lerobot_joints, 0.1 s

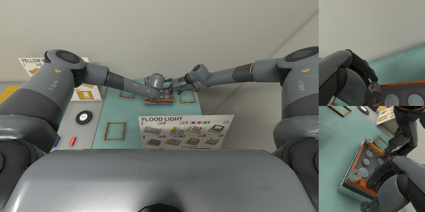R joints 77 53 -119 81 -10 26 77, 546 -112 83, 2 2 -100, 16 99 2, 31, tips 17 23 123, 26 70 125, 6 71 124, -13 40 67. L joints 77 32 -110 93 38 -72 130, 592 53 86, 6 3 -100, -88 -47 -7, 17, tips 17 -31 123, 25 -65 125, 6 -63 124, -13 -40 60. Torso joints 758. Base. Head 0 62. Camera 111 0 694, 47 0 -88, 0 -100 0
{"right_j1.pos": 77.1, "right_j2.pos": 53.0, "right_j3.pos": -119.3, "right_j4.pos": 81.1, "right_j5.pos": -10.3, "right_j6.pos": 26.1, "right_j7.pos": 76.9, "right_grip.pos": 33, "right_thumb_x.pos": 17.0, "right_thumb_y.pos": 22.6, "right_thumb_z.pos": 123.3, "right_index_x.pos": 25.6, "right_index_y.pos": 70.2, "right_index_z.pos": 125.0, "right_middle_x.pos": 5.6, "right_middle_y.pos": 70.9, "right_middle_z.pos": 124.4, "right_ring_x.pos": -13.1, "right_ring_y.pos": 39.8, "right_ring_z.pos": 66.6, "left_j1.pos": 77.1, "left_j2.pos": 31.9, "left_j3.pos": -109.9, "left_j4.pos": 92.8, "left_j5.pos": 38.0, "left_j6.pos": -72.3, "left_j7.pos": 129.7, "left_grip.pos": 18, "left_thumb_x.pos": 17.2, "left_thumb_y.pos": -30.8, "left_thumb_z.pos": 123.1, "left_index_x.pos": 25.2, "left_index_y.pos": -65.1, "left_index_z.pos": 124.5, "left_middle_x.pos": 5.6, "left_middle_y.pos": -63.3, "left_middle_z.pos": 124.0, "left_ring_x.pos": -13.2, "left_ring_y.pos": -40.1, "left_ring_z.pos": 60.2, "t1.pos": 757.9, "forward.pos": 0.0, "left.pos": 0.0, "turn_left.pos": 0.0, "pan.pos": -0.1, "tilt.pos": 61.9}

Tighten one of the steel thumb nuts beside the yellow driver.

{"right_j1.pos": 77.1, "right_j2.pos": 51.9, "right_j3.pos": -120.2, "right_j4.pos": 80.2, "right_j5.pos": -10.5, "right_j6.pos": 25.4, "right_j7.pos": 77.4, "right_grip.pos": 39, "right_thumb_x.pos": 17.0, "right_thumb_y.pos": 22.6, "right_thumb_z.pos": 123.3, "right_index_x.pos": 26.7, "right_index_y.pos": 81.7, "right_index_z.pos": 126.7, "right_middle_x.pos": 5.6, "right_middle_y.pos": 70.6, "right_middle_z.pos": 124.0, "right_ring_x.pos": -13.5, "right_ring_y.pos": 39.7, "right_ring_z.pos": 66.7, "left_j1.pos": 78.7, "left_j2.pos": 34.9, "left_j3.pos": -112.8, "left_j4.pos": 95.2, "left_j5.pos": 33.5, "left_j6.pos": -65.3, "left_j7.pos": 125.7, "left_grip.pos": 2, "left_thumb_x.pos": 20.2, "left_thumb_y.pos": -58.3, "left_thumb_z.pos": 112.6, "left_index_x.pos": 24.2, "left_index_y.pos": -50.2, "left_index_z.pos": 119.6, "left_middle_x.pos": 5.6, "left_middle_y.pos": -51.3, "left_middle_z.pos": 119.0, "left_ring_x.pos": -13.2, "left_ring_y.pos": -40.6, "left_ring_z.pos": 58.5, "t1.pos": 755.0, "forward.pos": 0.0, "left.pos": 0.0, "turn_left.pos": 0.0, "pan.pos": -0.1, "tilt.pos": 61.8}
